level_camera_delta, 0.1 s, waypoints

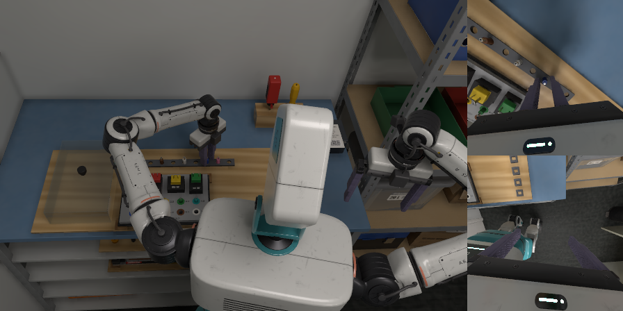R 403 818 533, 0 100 0, 99 0 -16, 128. L -20 1134 889, 0 100 0, 65 0 76, 27. Base. Camera 2030, 5 78 62, 100 -7 0

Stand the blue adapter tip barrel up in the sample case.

R500500501 L499500501500500500473 B500500500
